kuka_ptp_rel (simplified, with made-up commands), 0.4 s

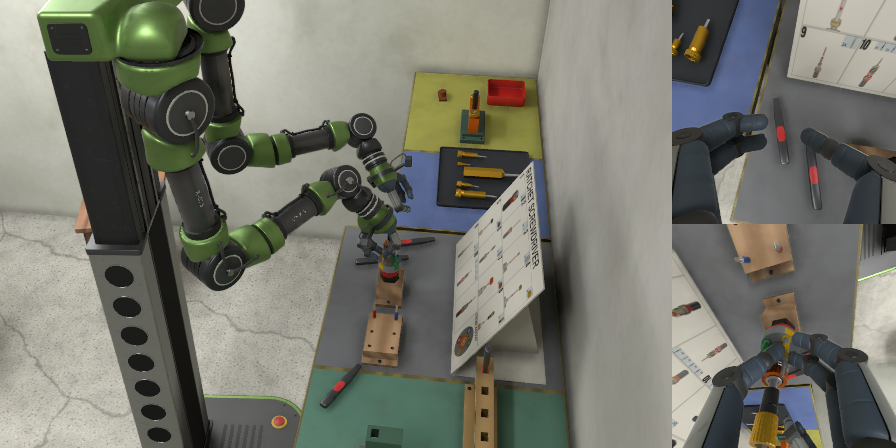R joints -45 1 98 -37 -69 -113, 453 66 1002, 14 14 -98, -96 26 -10, 3, tips 0 -7 146, 12 17 146, -12 9 146. L joints 22 -7 98 50 -81 51, 522 280 983, 58 0 -82, 0 -100 0, 32, tips 0 25 130, 12 -24 131, -12 -24 131. Torso joints 832. Base. Camera 424 -1361 2223, -4 78 -62, 100 4 -2

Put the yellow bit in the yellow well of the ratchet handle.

R: PTP_REL {A1 0.11, A2 0.00, A3 -0.40, A4 -0.05, A5 0.39, A6 0.17}
R: GRIP(0.0)
L: GRIP(31.9)
